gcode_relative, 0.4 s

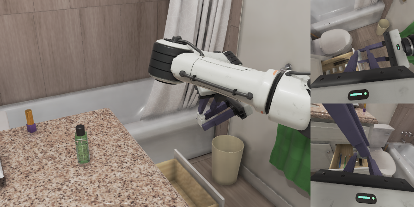R 588 98 301, 19 88 -43, 98 -21 0, 41. L 586 88 356, 53 -14 -84, -21 -98 4, 34. Camera -261 713 900, 80 -40 -45, -45 -89 0

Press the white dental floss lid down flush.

T1 G91 G1 X0.0 Y0.1 Z0.0 A0.0 B0.0 C0.0 S30.7
T2 G91 G1 X-3.8 Y8.0 Z9.1 A-0.5 B0.0 C0.0 S34.3
